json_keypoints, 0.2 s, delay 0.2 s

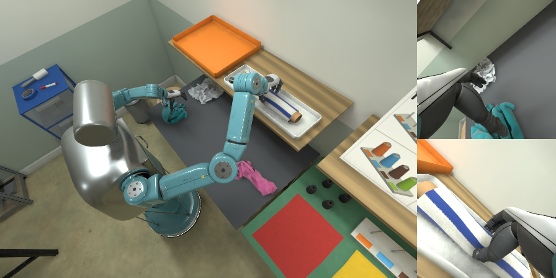R 686 -232 440, 20 0 -98, 98 0 20, 43, tips 15 14 125, 21 71 125, 4 71 126. L 447 244 153, 0 0 -100, -99 -17 0, 96, tips 15 12 123, 21 -106 124, 4 -107 125. Base. Camera 220 -580 1073, 21 47 -86, 79 -59 -13
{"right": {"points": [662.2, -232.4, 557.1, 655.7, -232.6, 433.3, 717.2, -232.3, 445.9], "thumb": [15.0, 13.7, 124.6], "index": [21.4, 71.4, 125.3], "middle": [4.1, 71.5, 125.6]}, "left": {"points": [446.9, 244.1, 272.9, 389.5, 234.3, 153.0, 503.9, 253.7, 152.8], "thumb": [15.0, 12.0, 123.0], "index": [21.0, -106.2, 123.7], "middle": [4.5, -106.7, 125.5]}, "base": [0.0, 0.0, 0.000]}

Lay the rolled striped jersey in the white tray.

{"right": {"points": [660.2, -232.2, 552.1, 661.1, -232.3, 429.8, 707.7, -232.1, 439.4], "thumb": [16.6, 36.9, 120.7], "index": [20.9, 57.8, 121.9], "middle": [4.2, 63.3, 123.2]}, "left": {"points": [446.9, 244.0, 272.9, 389.5, 234.2, 153.0, 503.8, 253.7, 152.8], "thumb": [14.9, 12.3, 123.4], "index": [20.9, -105.9, 123.8], "middle": [4.4, -106.5, 125.5]}}
